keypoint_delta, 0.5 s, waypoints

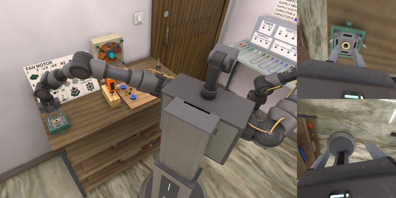R 580 847 727, 0 100 0, 81 0 -58, 110. L -546 859 768, 0 100 0, 86 0 51, 40. Base. Camera 1762, 2 67 74, 100 -2 0

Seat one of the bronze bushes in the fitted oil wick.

R501500500499500500499501500 L547432555499501489503501508 B500500500
